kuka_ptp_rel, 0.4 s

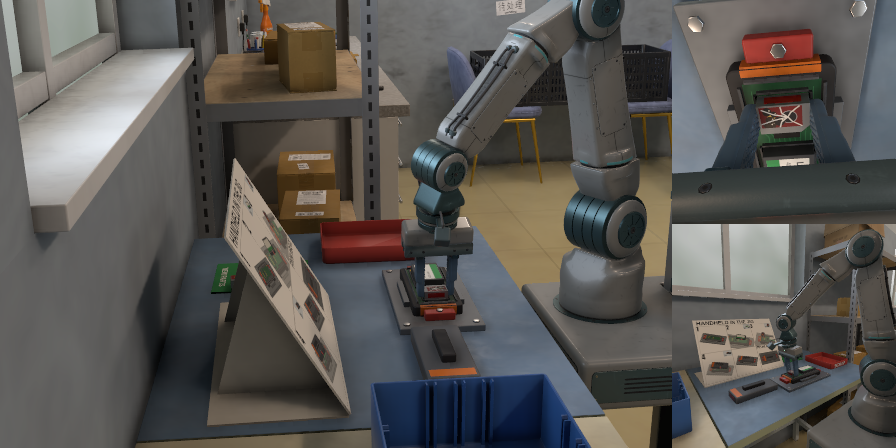R joints -27 6 -7 131 -11 48 119, 380 82 870, -1 -17 -98, 100 -2 0, 39. Torso joints 392. Base. Camera 646 1450 1432, -7 -95 -31, -100 8 -3

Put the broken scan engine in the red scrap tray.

PTP_REL {A1 3.18, A2 -4.07, A3 -2.39, A4 -1.89, A5 -0.21, A6 5.04, A7 -6.28}
GRIP(29.0)
